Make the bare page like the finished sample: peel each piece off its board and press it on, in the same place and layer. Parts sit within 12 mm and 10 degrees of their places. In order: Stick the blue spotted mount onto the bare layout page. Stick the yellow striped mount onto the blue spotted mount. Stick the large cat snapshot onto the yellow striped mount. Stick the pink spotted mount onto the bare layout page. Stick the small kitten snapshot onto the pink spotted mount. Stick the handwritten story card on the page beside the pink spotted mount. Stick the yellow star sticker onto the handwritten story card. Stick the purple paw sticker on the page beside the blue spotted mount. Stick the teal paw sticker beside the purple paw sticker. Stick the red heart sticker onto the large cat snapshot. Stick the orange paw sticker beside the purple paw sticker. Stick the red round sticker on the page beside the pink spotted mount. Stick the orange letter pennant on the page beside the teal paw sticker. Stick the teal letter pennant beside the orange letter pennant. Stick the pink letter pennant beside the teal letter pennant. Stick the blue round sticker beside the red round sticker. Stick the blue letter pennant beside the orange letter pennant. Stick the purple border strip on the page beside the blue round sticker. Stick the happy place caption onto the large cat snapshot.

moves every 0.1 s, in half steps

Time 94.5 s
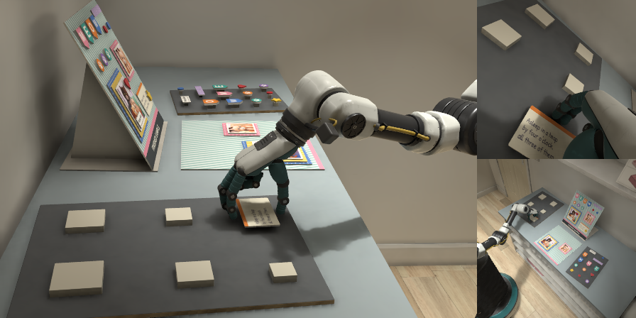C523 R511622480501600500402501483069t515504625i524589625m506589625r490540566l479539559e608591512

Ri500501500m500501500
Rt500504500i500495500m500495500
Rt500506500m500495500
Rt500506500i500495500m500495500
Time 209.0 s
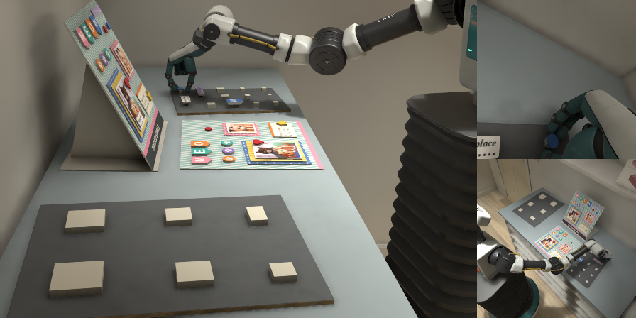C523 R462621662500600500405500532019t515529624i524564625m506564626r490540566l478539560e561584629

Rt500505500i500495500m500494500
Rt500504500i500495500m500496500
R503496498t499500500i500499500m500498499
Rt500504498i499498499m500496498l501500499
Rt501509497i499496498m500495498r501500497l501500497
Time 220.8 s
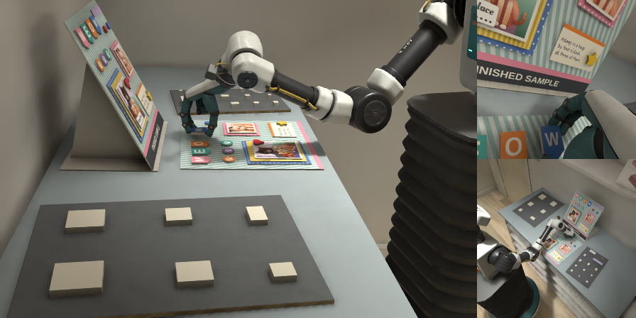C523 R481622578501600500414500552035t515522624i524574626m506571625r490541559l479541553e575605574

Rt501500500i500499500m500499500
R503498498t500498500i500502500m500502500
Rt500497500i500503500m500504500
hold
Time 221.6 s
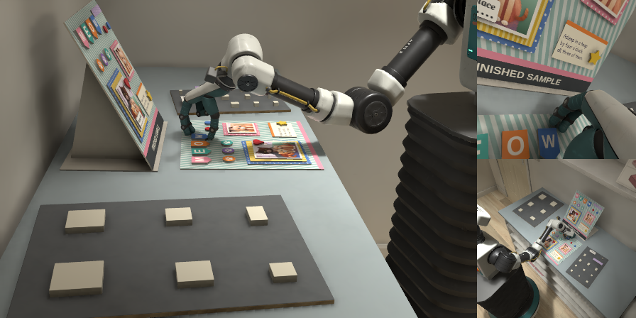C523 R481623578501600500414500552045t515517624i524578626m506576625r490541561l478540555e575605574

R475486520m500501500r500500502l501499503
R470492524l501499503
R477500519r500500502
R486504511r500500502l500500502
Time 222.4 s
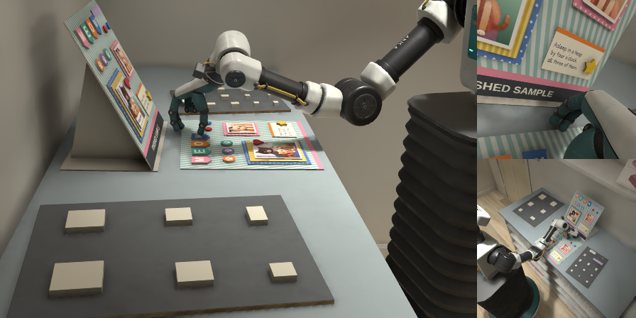C523 R474623583500600500414500552047t515516624i524578626m506577625r490541565l479539559e570601579

hold
Rt501500501i499500500
R504500499
R504484499
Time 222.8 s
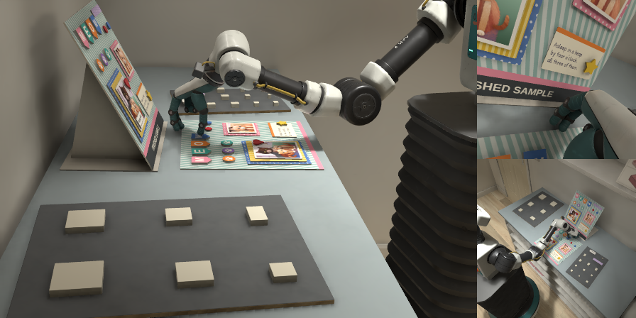C523 R474623583501600499414501552047t515516625i524578626m506577625r490540566l479539560e570601579

R503470513501496502500t501505500i500494499m500496500
R503456539501488502500
R506458569500482500500t500506500i500495500m500496501
R507468592500476500500t499501499i500501500m501500500
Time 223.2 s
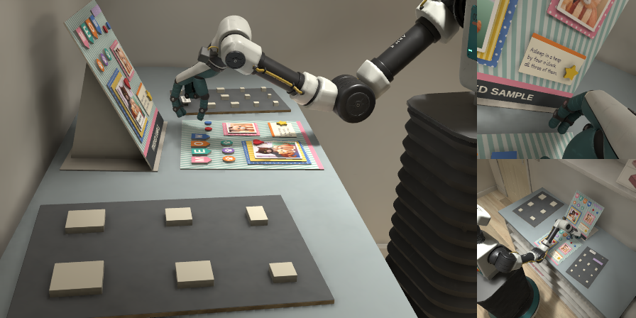C523 R474615593501600500410501543036t516521625i524572625m506573626r490540566l479539560e568601585

R505478606500470500500t500505499i500498500m500498499r500500499l500500499
R505486609500468500500t500499500i501500500m500499500r500500501l501500500
R503486607500470500500t500504500i500498500m500497500r499500500l500500499
R505488609500470500500t500507499i499496499m500496499r500500497l500500497
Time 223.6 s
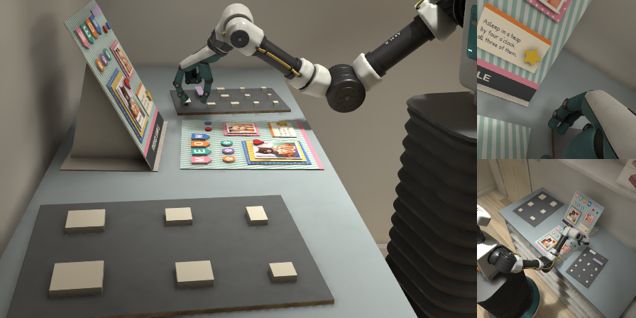C523 R474613616501600500402501522032t515524624i524572625m506571625r490540565l479539559e568602608

R505488609498470501500t500508499m500496499r500500497l501500497
R505490609498470501500t499500500i500500501m500499500r500500501l500500501
R505488609498470501500t500495501m500502501r500500502l500500502
R505490609500470500500i501501501m500502501r500500502
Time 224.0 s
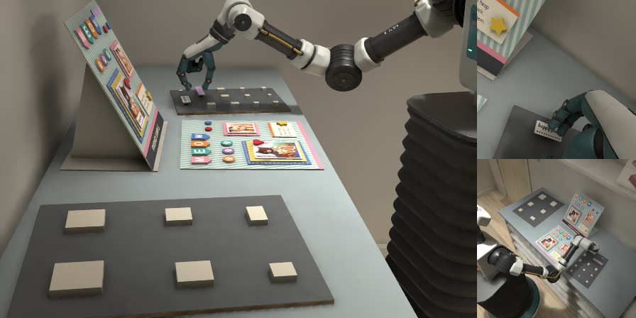C523 R475612640501600500400501500030t515525624i524571626m506570625r490540565l479539559e572595633

R504490602501472502500r500500501l500500501
R504490592500474503500
R504490573498478501500t500499500
R502492554500484500500
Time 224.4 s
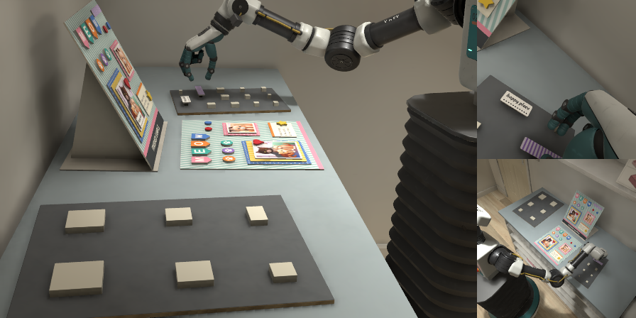C523 R475611658501600500402500482032t515524624i524570626m506570625r490540566l478539559e574585646

R504494530500492500500
hold
R504496502
hold
hold
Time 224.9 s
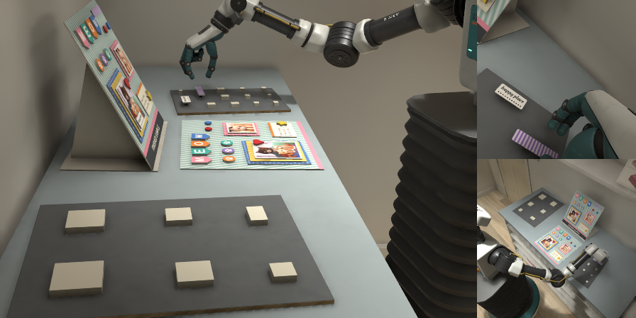C523 R475610661500600500402500480032t515523624i524570626m506570625r490540566l478539559e573583648

R502508496
R500520497
R500534497
R502540499501498502500t500501500i500498500
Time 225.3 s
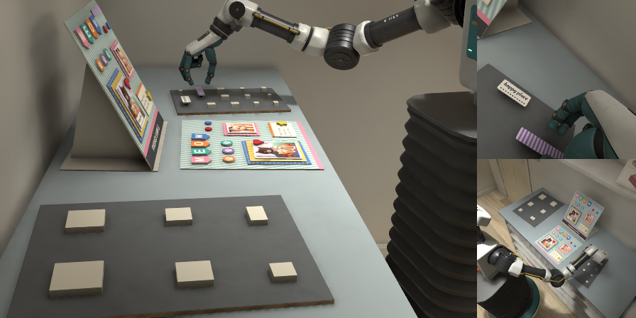C523 R475616661501600500402501480032t515523624i524570626m506570625r490540566l478539559e573584647

R504538499t500505499i499496499m500497499r500500499l501500499
R503526498t500501500i500498500m500499500r500500501l501500500
R503512498t500504499i500498499m500498499r500500499
R503502498t500498500i500501500m500501500r500500501l500500501
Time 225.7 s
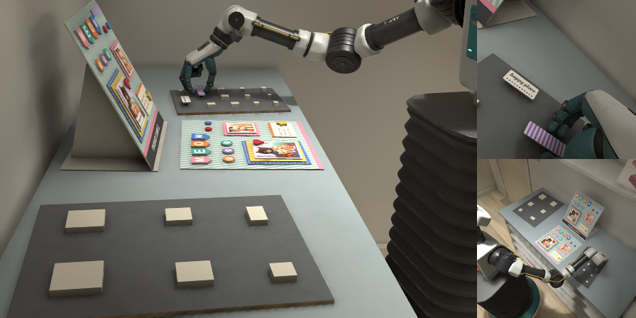C523 R475622661500600500402500479026t515527624i524567625m506568625r490540566l479539559e574586646

Rt500499500m500499500
Rt500503501i500496501m500495501
Rt500501500i500499500m500500501
Rt500505499i500497499m500498499r500500498l500500499
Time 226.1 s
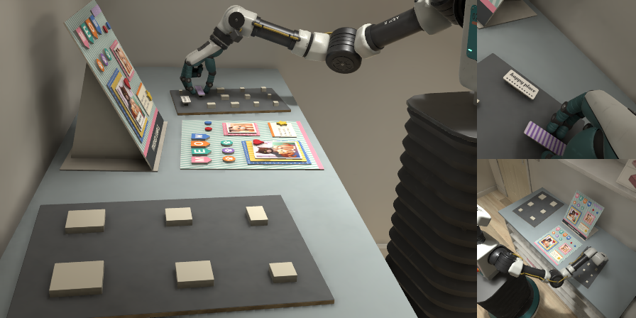C523 R475622661500600500402500479024t515528624i524565625m506567626r490540566l479539560e574587646

Rt500504500i500494500m500495500r499500500l500500499
Rt500502500i500496500m500495500l501500500
Rt500497500i500496500m500496500r500500501l500500501
Rt500499500i500499500m500500499
Rt500505499i500497499m500498499r500500499l500500499
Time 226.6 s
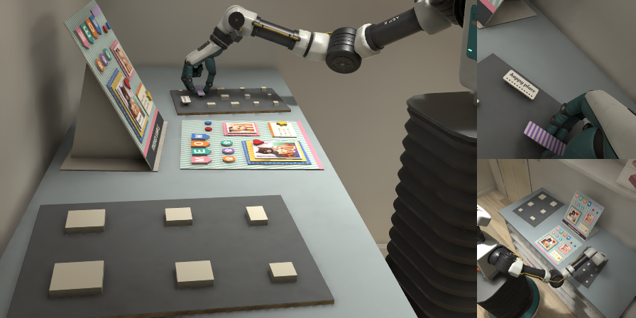C523 R475622661500600500402500479018t515528624i524561626m506562625r490540566l479539560e574586646

Rt501509499i499496499m500497499r500500497l501500497
hold
R504494499t500507498i499496498r500500497l501500497
R503482498t500507498i499495498m500497499r500500497
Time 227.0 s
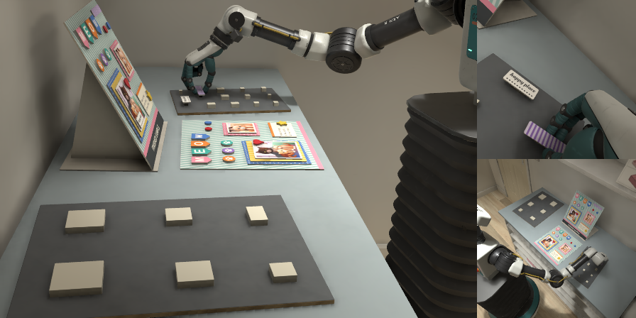C523 R475622661500600500402500479014t515531624i523560625m506561625r490540563l479539557e574586646

R503468495r500500497l501500498
R502460473500502500500i500495499r500500497l500500498
R501460446500504500500r500500497l500500498
R501472418500504500500
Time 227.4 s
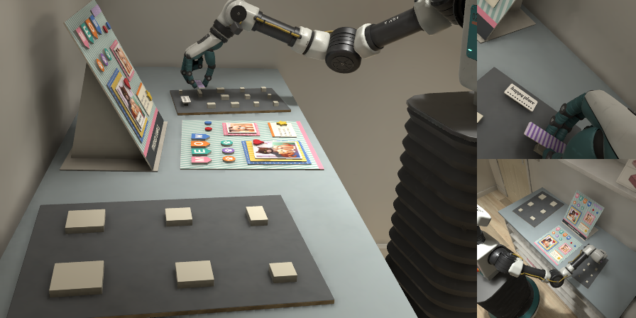C523 R475615655500600500402500481014t515531624i524560625m506561625r490540560l479539554e574587645

R501482402500506500500r500501498l500501498
R502490393500506500500
R500492390500506500500
R501494392500506500500t502508498i499496499m500496499r500501499l500501499
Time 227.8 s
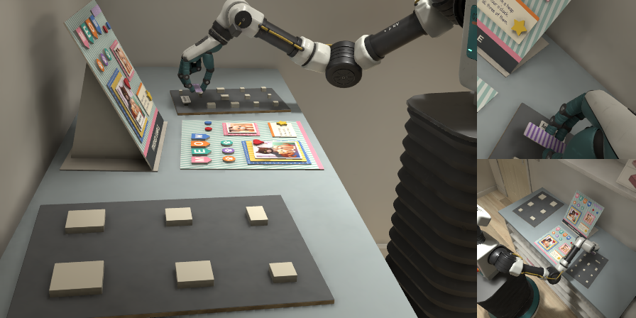C523 R475613634500600500401500485014t515531624i524559625m506561625r490540558l479540552e572595634

R499494393500506500500
R501494392500506500500
R501496395500506500500r499501499l500501499
R501496402500506500500
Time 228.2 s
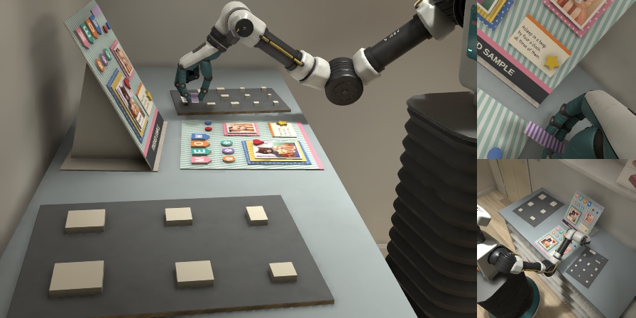C523 R474613612500600500401500490014t516531624i524560625m507560625r490541557l478541551e569601616

R501496415500504500500
R501496438500504500500r500502499
R502496458
R501496479
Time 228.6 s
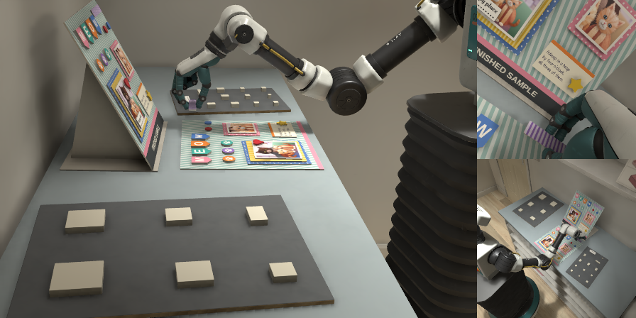C523 R474613599500600500400500492014t516531624i524560625m507560625r490543556l478542551e568602602

hold
R502498499
hold
hold
R502506499
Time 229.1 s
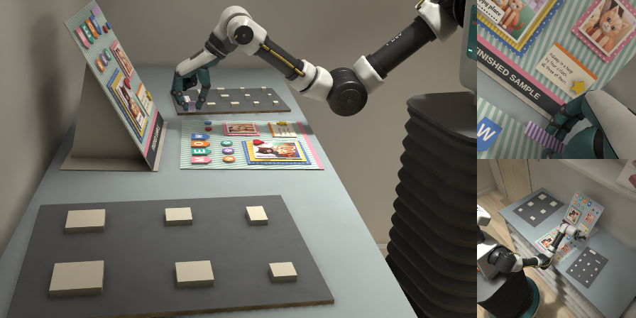C523 R474613597500600500400500492014t516531624i524560625m507560625r490543556l478542551e568602601

R502520499
R502536499
R499542498500498500500
R502538499
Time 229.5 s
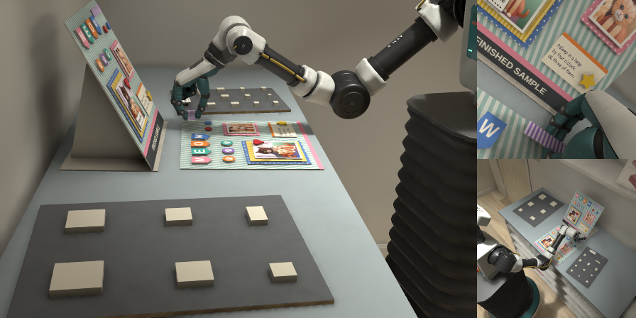C523 R474619597500600500400500492014t516531624i524560625m507560625r490543556l478542551e570604602

R502526499t500506499i499497499m500497499
R503512498t500502500i500499500m500499500
Rt500499500i500501500m500501500
Rt500497500i500503500m500503500
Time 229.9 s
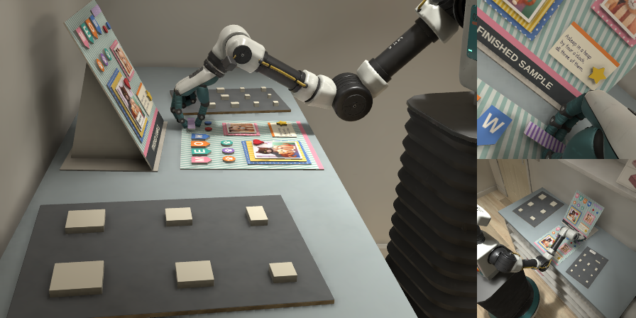C523 R474624597500600500400500491016t515530624i524560626m507561625r490543556l478542551e571606602

Ri500503500m500503500
hold
Ri500502500
Rt500499500
R502496499t500496500i500504500m500502500
